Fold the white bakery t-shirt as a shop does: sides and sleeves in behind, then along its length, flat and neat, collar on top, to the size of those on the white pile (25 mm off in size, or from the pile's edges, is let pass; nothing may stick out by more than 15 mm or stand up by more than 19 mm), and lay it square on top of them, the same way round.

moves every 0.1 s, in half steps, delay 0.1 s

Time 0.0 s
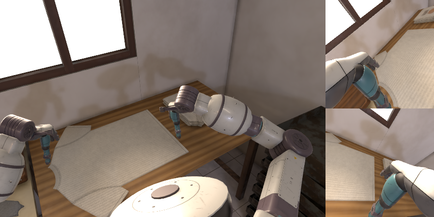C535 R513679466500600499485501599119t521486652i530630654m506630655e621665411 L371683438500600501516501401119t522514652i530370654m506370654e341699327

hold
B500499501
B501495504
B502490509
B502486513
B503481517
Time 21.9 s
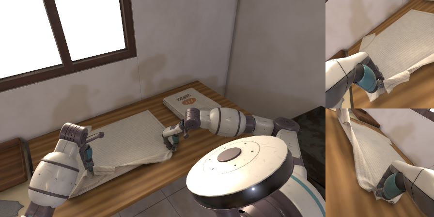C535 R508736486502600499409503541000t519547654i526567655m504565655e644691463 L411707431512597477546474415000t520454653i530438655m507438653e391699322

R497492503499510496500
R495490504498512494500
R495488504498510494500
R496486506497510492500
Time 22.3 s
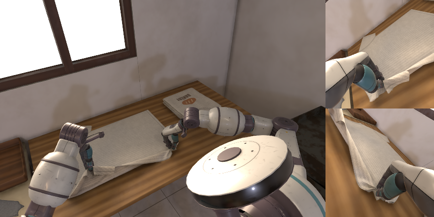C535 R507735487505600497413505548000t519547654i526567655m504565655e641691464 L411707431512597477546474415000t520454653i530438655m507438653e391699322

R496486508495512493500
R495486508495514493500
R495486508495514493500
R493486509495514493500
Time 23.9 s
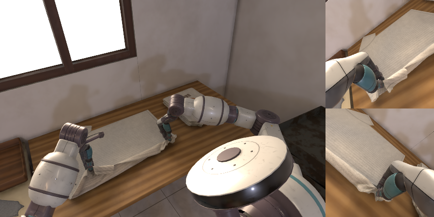C535 R503726494517596480438527574000t519547654i526567655m504565655e623685471 L411707431512597477546474415000t520454653i530438655m507438653e391699322

hold
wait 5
R506502494501494502500
R510504488502488506500
R513506484505484507500
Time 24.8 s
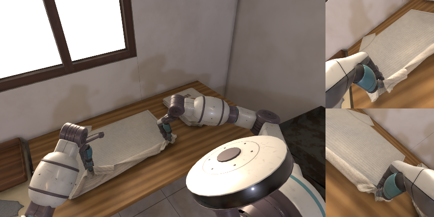C535 R503726493517597481435526572000t519547654i526567655m504565655e626686471 L411707431512597477546474415000t520454653i530438655m507438653e391699322

R515508482505482507500
R515512482505478509500
R515514482505476509500
R517514481506476511500
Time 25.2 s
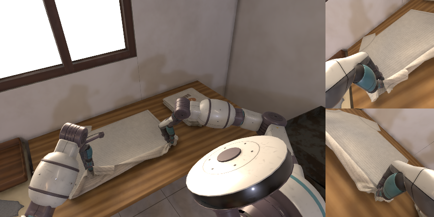C535 R506728490514598486426520564000t519547654i525567655m504565655e631687469 L411707431512597477546474415000t520454653i530438655m507438653e391699322

R515518482506476511500
R513520484506474511500
R513520489505476509500
R509520490505478509500
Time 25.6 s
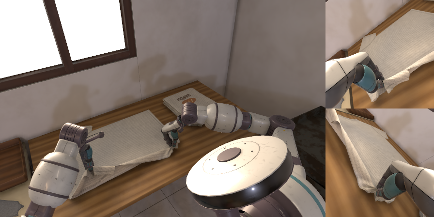C535 R509732486508600494412510547000t519547654i525567655m504565655e642690464 L411707431512597477546474415000t520454653i530438655m507438653e391699322

R508520493505480509500e529504485
R506516494503482508500e524500489
R505514496502486506500
hold
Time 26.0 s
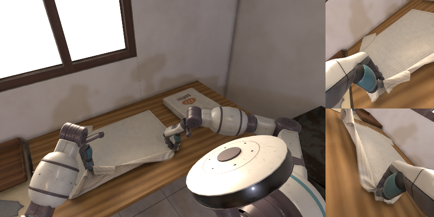C535 R510735485503600499407504535000t519547654i525567655m504565655e646691462 L411707431512597477546474415000t520454653i530438655m507438653e391699322

R502504499
hold
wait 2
R502504499t506537484i503478490m502489494
R506504498t504520492i503490495m502500497
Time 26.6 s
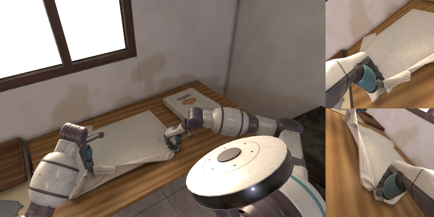C535 R511736485502600499405502533000t520547654i526567655m504565655e647691462 L411707431512597477546474415000t520454653i530438655m507438653e391699322

R508504497t501491499i502515500m501517500
R506504498t500474500i497531501m501530500
R506502498t500468500i499529500m500528500
R506502498t500468499i499526499m501525499
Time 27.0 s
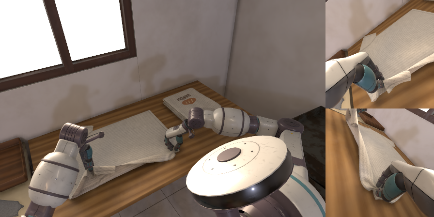C535 R512736484502600499405502533030t522535654i530585655m506585655e649691461 L411707431512597477546474415000t520454653i530438655m507438653e391699322

R506504498t500478497i499517498m501516499
R504502501500498500500t500494499i499512498m501512499
R504502501t500504501i500506499
R506502498t500512501i500494501m499499501
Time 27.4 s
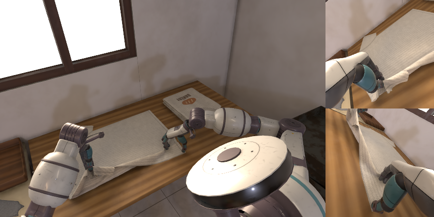C535 R513736484502600499405502532075t522511652i529607653m507606653e650691460 L411707431512597477546474415000t520454653i530438655m507438653e391699322

R506500498t501523499i501482501m499491501
R506500498t502531495i500475499m500486500
R506502498t502528494i500478497m500486498
R506502498t501515496i500486498m500488499
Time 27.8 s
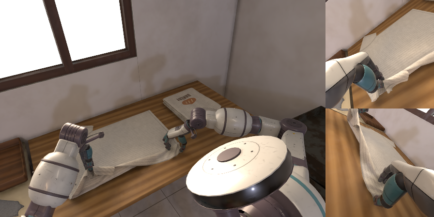C535 R514736484502600499405502532034t523538651i529588653m506596653e651690460 L411707431512597477546474415000t520454653i530438655m507438653e391699322

R506500498t500501500i500494500m500491500
R506500498t499492503i500500501m500495501
R506500498t499491503i500501501
R506500500t499493503m500498501
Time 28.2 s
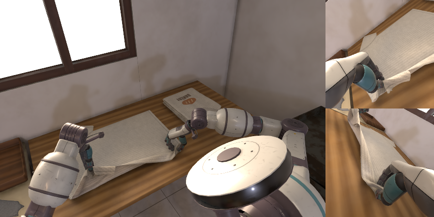C535 R515737483502600499405502532021t523542650i530581653m506586653e652690459 L411707431512597477546474415000t520454653i530438655m507438653e391699322

R506500500t499495502i500500501m500499501
R506500498i500500501
R506502498m500499500
R506502498t500499500
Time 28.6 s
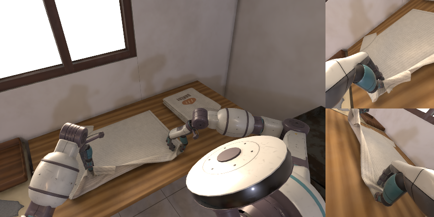C535 R517736483502600499405502532028t522536652i530584655m506585654e653690459 L411707431512597477546474415000t520454653i530438655m507438653e391699322

Rt500499500m500499500
hold
Rt500498501
hold
Ri500499500
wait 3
R504502499
R506502498
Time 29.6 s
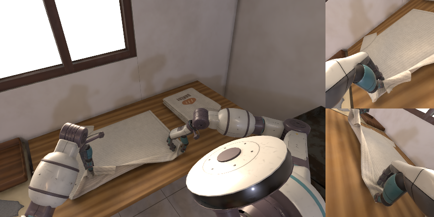C535 R517736483502600499405502532030t522533653i530584655m506584654e654690458 L411707431512597477546474415000t520454653i530438655m507438653e391699322

R508502497
R508502499
R508502499
R508502497
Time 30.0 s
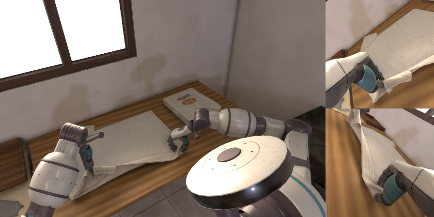C535 R518736482502600499405502532030t522533653i530584655m506584654e655689458 L411707431512597477546474415000t520454653i530438655m507438653e391699322

R508502497
R508502497
hold
hold
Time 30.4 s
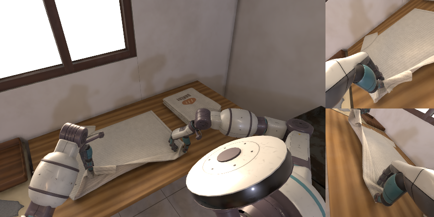C535 R520736482502600499405502532030t522533653i530584655m506584654e657689457 L411707431512597477546474415000t520454653i530438655m507438653e391699322

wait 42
R500494500
R500486500t500498500i500501500m500502501
R500480500t500494500i500504500m500505501
R500480500500498500500t500492500i500506500m500507500
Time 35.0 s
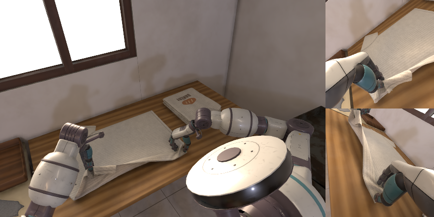C535 R520734482502600499405502532032t521533653i530585655m506585655e657688457 L411707431512597477546474415000t520454653i530438655m507438653e391699322

R501486496500484500500i500505500
R499492492500470500500
R498494490500464500500e493494505
R498496490500462500500
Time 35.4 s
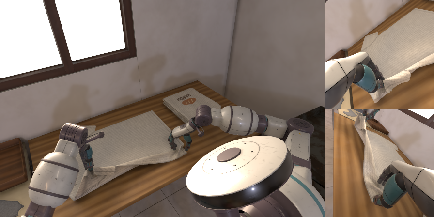C535 R520732480502600500401502517045t521526653i530591655m506591654e656688458 L411707431512597477546474415000t520454653i530438655m507438653e391699322

R499496492500462500500
R500498489497462499500
R501496491497462499500
R498496490499462498500
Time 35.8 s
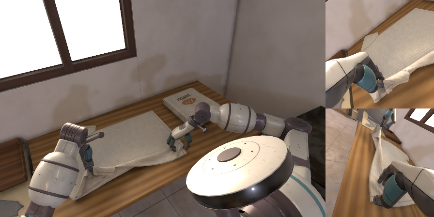C535 R520731478502600500401502488045t521525653i530591655m506591654e653689459 L411707431512597477546474415000t520454653i530438655m507438653e391699322

R498498490500462500500
R498498490498462501500
R501496491497462499500e473498514
R499496492499466498500e473498514
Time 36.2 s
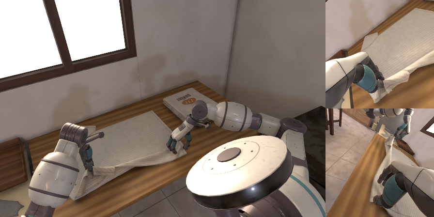C535 R520730476501600500407501463045t521525653i530591655m506591654e649690461 L411707431512597477546474415000t520454653i530438655m507438653e391699322

R498498494499478498500
R499500498
hold
hold
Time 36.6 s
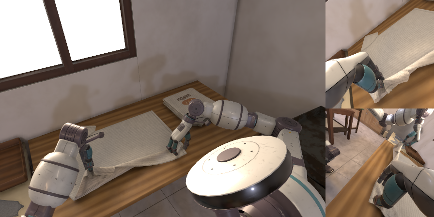C535 R520730475502600500415502448045t521525653i530591655m506591654e645690463 L411707431512597477546474415000t520454653i530438655m507438653e391699322

R499506498
R497512497
R497518497
R499520496
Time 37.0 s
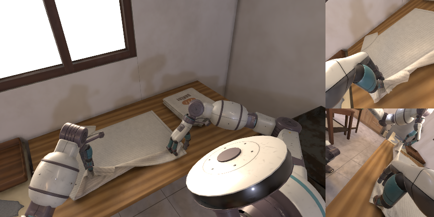C535 R519731475502600500415502448045t521525653i530591655m506591654e645691463 L411707431512597477546474415000t520454653i530438655m507438653e391699322

R499520496
R497518497
R497516497
R497514497
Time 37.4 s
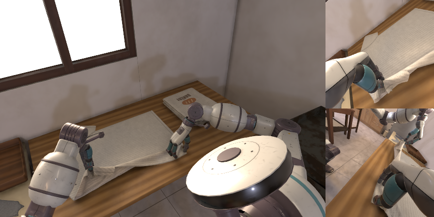C535 R519735474502600500415502448045t521525653i530591655m506591654e645693462 L411707431512597477546474415000t520454653i530438655m507438653e391699322

hold
R500506500
Ri500501500
hold
Rm500501501
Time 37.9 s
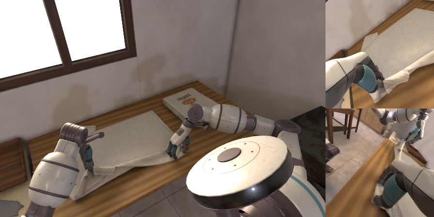C535 R519736474502600500415501448045t521525653i530590655m506590654e645693462 L411707431512597477546474415000t520454653i530438655m507438653e391699322

Rt500504500i500497500m500499501
Rt500506500i500495500m500496501
R500506500i500495500m500496500
Rt500505500i500495500m500495500
Rt500504500i500495500m500495500
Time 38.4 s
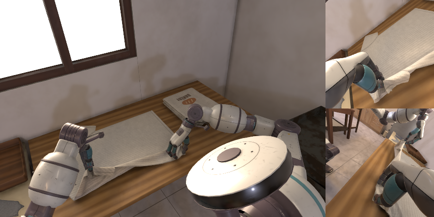C535 R518736473502600500415501448035t521531653i530585655m506586654e645693462 L411707430512597477546474415000t520454653i530438655m507438653e391699322

Rt500504500i500495500
Rt500505500i500494500m500495500
Rt500505500i500494500m500495500
Rt500505500i500494500
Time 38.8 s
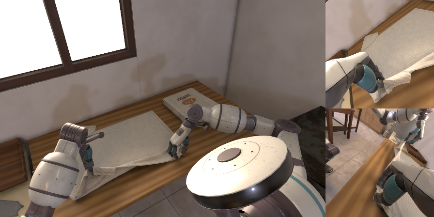C535 R518736473502600500415502448026t521534653i530580655m506581654e645693462 L411707431512597477546474415000t520454653i530438655m507438653e391699322

Rt500505500i500494500m500496500
Rt500505500i500494500m500496501
Rt500506499i500494499m500496500
Rt500506500i500493500m500495500
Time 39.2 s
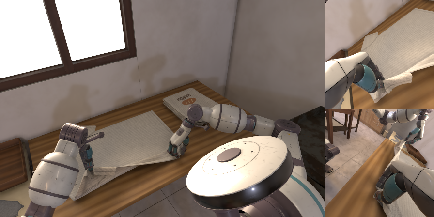C535 R518736473502600500415502448013t521540654i530573655m506576655e645693462 L411707431512597477546474415000t520454653i530438655m507438653e391699322

Rt500505500i500494500m500495500
Rt500504500i500494500m500495500
Rt500506500i500493499m500495500
Rt500506500i500493499m500495500
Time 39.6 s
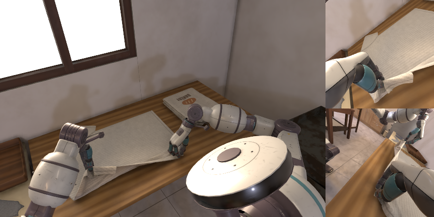C535 R518736473502600500415502448004t521544654i530567655m506571655e645693462 L411707431512597477546474415000t520454653i530438655m507438653e391699322

Rt500506500m500495500
Rt500507499m500494499
R500506500500500500500t500502499m500494499
Rt501512496i500493497m500496498
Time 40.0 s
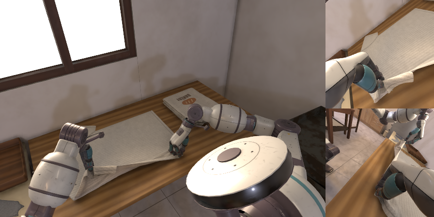C535 R518736473502600501415502448000t521547654i530562655m506567655e645693462 L411707431512597477546474415000t520454653i530438655m507438653e391699322

Rt502524491i499486494m500493496
Rt504535485i499480490m501490494
Rt505536484i498479490m501489494
hold
hold
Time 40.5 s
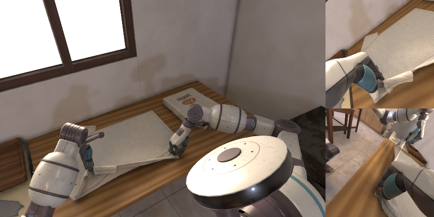C535 R518736473502600501415502448000t520550654i530560654m506567655e645693462 L411707431512597477546474415000t520454653i530438655m507438653e391699322

hold
hold
hold
R500506500
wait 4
R498506501
hold
R499504498
hold
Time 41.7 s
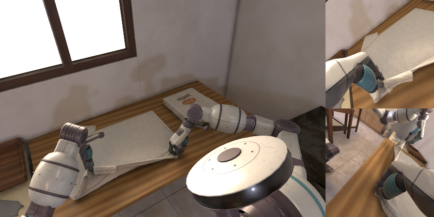C535 R518736473502600501415502448000t520550653i531560654m506566654e645693462 L411707431512597477546474415000t520454653i530438655m507438653e391699322

hold
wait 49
R499500503496500501500
R498496505494500500500
R498490507493502498500 L501500502
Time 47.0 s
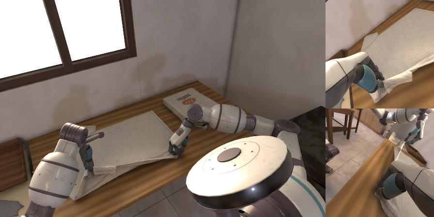C535 R518736474501600498415500448000t520551653i531560654m506566654e644693462 L411707431512597477546474415000t520454653i530438655m507438653e391699322

R496486506495502498500 L503500501
R496486506494500496500
R495484508494500496500 L504498501
R493482511494502496500 Le497490497
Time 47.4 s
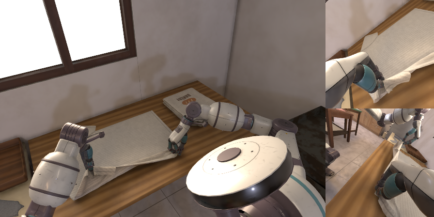C535 R517733475504600494414500449000t520551653i531560654m506566654e641693464 L411707431512597477546474415000t520454653i530438655m507438653e391699323

R495482510494502496500 L503498501e495482493
R493482511492500496500 L502498499e495480493
R492482513492500495500 L504500499e495484493
R491484516492502495500 L503500501e497490497
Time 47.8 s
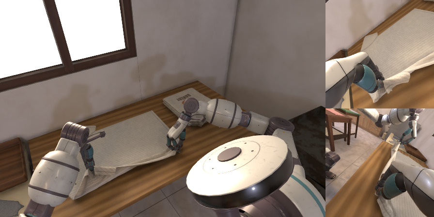C535 R516729477507599488414500449000t520551653i531560654m506566654e637692466 L412707431512597477546474415000t520454653i530438655m507438653e390696321

R491482516492502495500 L503498503
R490482519492500495500
R490482521494500494500 L504500501
R489482521491502493500 L504500501
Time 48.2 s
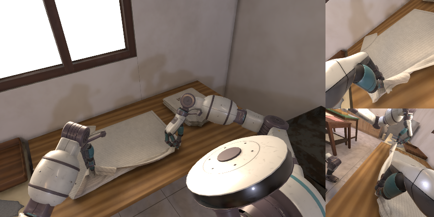C535 R514725481511598482414500450000t520551653i531560654m506566654e631691468 L413706431512597477546474415000t520454653i530438655m507438653e390695322

R487482522491502493500e468486512
R485486524491502493500 L503498501
R485486524492502495500
R486488526492502495500
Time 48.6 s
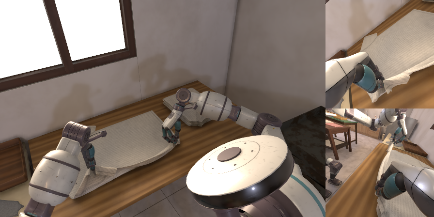C535 R511721486515596475413501451000t520551653i531560654m506566654e623689471 L413706431512597477546474415000t520454653i530438655m507438653e390695322

R487490524491500493500 L502500499
R491494516
hold
hold
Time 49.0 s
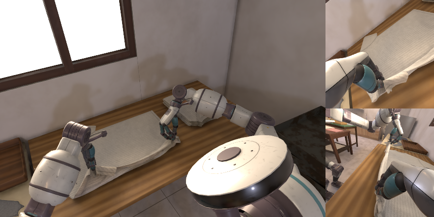C535 R509720489518594470413501451000t520551653i531560654m506566654e618688472 L414706431512597477546474415000t520454653i530438655m507438653e390695322

hold
hold
hold
hold
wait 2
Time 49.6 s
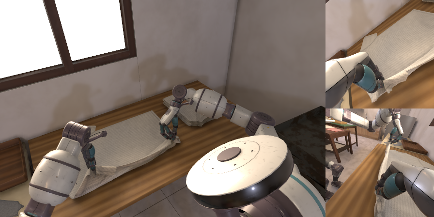C535 R509720489518594471413502451000t520551653i531560654m506566654e618688472 L414706431512597477546474415000t520454653i530438655m507438653e390695322

hold
R493498511495502498500 L496496512497498497500
R487496524492502495500 L490490525494494496500
R483498530489500493500 L484494538492494496500e504478541
R483502530489500493500 L476500545492494496500e501464538
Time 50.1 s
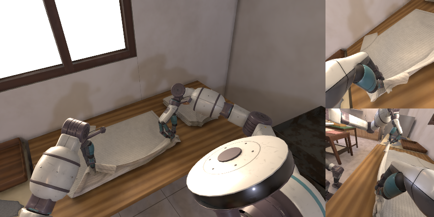C535 R507719493521592466413502452000t520551653i531560654m506566654e612688473 L412705436515595474548470418000t520454653i530438655m507438653e390693328

R484502527491502493500 L472504546492494496500e504472541
R486502526491502493500 L473508544492494496500e509488543
R486504526491500493500 L475514543492494496500
R485508524493500492500 L473516542494494496500
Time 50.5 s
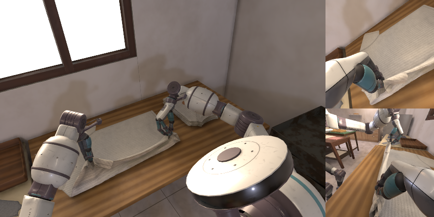C535 R504719499525587458412502452000t520551653i531560654m506566654e602687474 L406706445520593468551462422000t520454653i530438655m507438653e392689338

R485510524494502494500 L474522539494494496500
R487510524492502495500e458490502 L478524538494494496500
R489512521491500493500e455492499 L481526535494494496500
R490514519493500492500 L480528533495494498500
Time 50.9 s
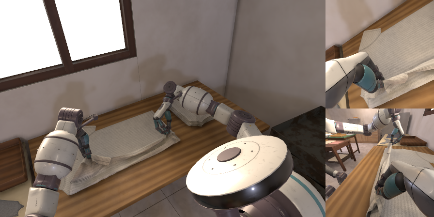C535 R502721503529583452412503453000t520551653i531560654m506566654e592686474 L401711454526590465552456427000t520454653i530438655m507438653e396689346

R489516517494500494500 L481530530495496498500
R489514517494500494500 L482530528494496496500
R491516516494500494500 L486530526495496498500
R492516513494502494500 L487530522495494498500
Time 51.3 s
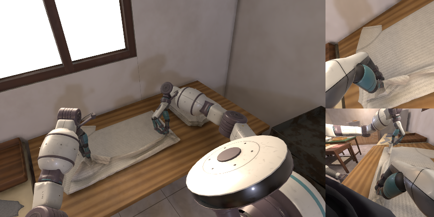C535 R500725507532579447412504453000t520551653i531560654m506566654e582687474 L397718460530587461553451431000t520454653i530438655m507438653e399690353

R493516511494500494500 L488530519497494497500
R495514510494500496500 L489528517497496497500
R496508506 L493518511
R499504503
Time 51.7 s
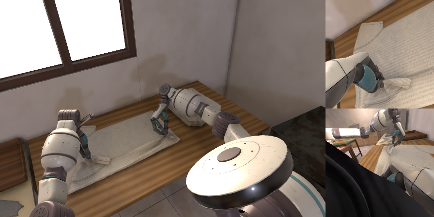C535 R499727509534575443412505454000t520551653i531560654m506566654e575687473 L395724463533585460554448434000t520454653i530438655m507438653e401691358

hold
hold
hold
hold
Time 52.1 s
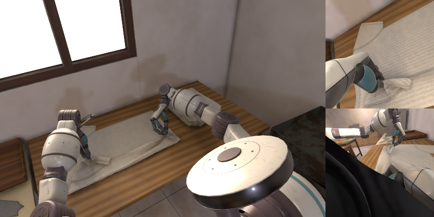C535 R499727509534575444412505453000t520551653i531560654m506566654e575687472 L395723463533586460554448434000t520454653i530438655m507438653e401691358

hold
hold
R501504502 L496504506497498499500
R499508504499500498500 L492508513
R501512508 L490514521497498499500
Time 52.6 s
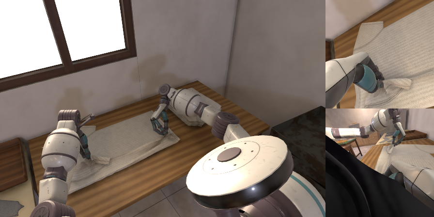C535 R499728509534575444412505453000t520551653i531560654m506566654e574687472 L395724464534585459554447435000t520454653i530438655m507438653e402691359

R502514510 L489518521497498497500
R501514508 L488522519497498497500
R501514508499500498500 L491522516497498499500
R500512506 L493520511497498499500
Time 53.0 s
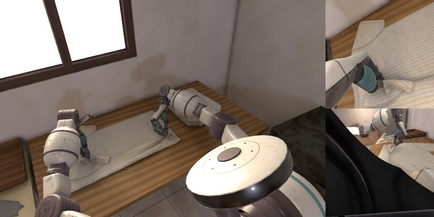C535 R499731511535575443412506453000t520551653i531560654m506566654e570687471 L392728468536583458554444437000t520454653i530438655m507438653e406691365

R500510506 L495516508499498498500
L498510505500498500500
R501502502500500500500
R500500500
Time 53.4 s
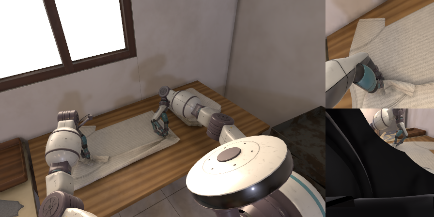C535 R499733512535574443412506454000t520551653i531560654m506566654e568687471 L391731470538582458555443438000t520454653i530438655m507438653e407691367

hold
hold
Rt505532486 Lt505467486i498522490
Rt503518492i498492496m500498497 Lt504480492i499508496m499499498
Rt501492499i499512500m500513499 Lt502503498i500489500m499486500
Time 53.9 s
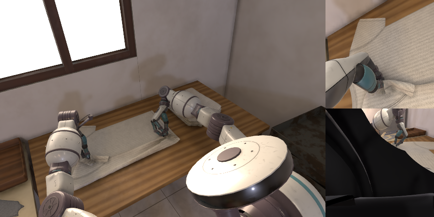C535 R499733512535574443412506454000t520551653i531560654m506566654e568687471 L391731470537583458555444438000t520454653i530438655m507438653e407691366

Rt502483500i501524501m500517500 Lt501518500i499482499m499481501
Rt502477501i500524501m500517501 Lt501522501i499478500m500483501
Rt500480501i499519500m500513501 Li500480500m500484502
Rt499490500 Lt500507501i500490500m500491501
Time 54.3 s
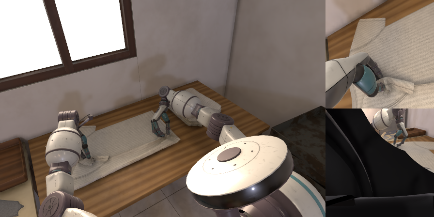C535 R499733512535574443412506454029t522534653i531583655m506583654e568687471 L391731470537583458555444438030t521469653i529418655m506419654e407691366

Rm500503500
Ri500501500
Lt500499500
hold
